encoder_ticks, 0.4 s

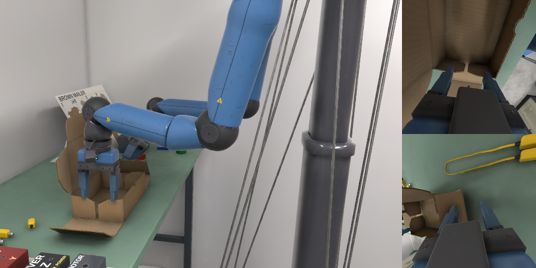R joints 10 0 90 28 -72 -11, 507 -186 59, 37 40 -84, 2 -91 -42, 55. L joints -13 7 91 -1 -98 -76, 470 126 78, 1 1 -100, -100 -2 -1, 71. Torso joints 823. Base. Camera 73 984 478, 14 -96 -24, -99 -15 3
2157,2043,3072,2371,1225,1927,55,1900,2128,3084,2042,937,1183,71,823,0,0,2048

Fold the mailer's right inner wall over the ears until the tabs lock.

2082,1990,3137,2404,1336,2005,56,1904,2133,3052,2046,959,1178,73,823,0,0,2048
